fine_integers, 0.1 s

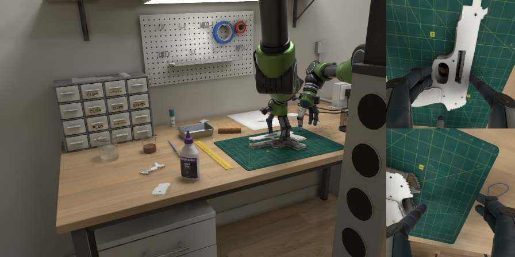R 555 -242 60, 1 -1 -100, 47 -88 1, 93, tips 0 -55 145, 12 55 147, -12 55 147. L 530 -83 48, -1 0 -100, 100 9 -1, 67, tips 0 43 145, 12 -42 147, -12 -41 147. Base. Camera -517 546 491, 92 -23 -32, -26 -96 -5
55483,-24178,5955,30383,7509,66,9274,0,-5531,14544,1152,5453,14651,-1152,5453,14651,53046,-8323,4754,-21105,-23166,92,6741,0,4340,14527,1152,-4164,14675,-1152,-4058,14688,0,0,0

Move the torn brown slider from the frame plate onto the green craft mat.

55214,-20998,5943,30383,7511,66,9284,0,-5560,14540,1151,5463,14643,-1152,5463,14642,52876,-5381,4724,-21104,-23166,93,5253,0,3299,14446,1151,-3290,14654,-1151,-3076,14598,-14,12,0
